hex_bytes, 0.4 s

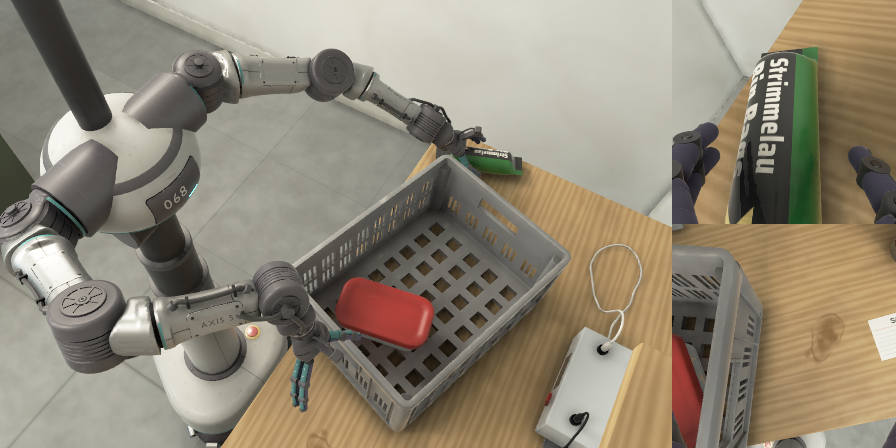R -1 795 256, 37 88 -29, -63 0 -78, 83, tips 0 -64 87, 8 63 88, -8 63 88. L 318 971 791, 76 65 4, -14 23 -96, 71, tips 0 42 96, 8 -41 97, -8 -41 97. Camera 1016, 1 84 54, 100 -1 0

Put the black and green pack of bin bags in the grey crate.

80080180080080080000080080080080080080080080080077080787F80080080033C8007ED8008008107F58008107F5
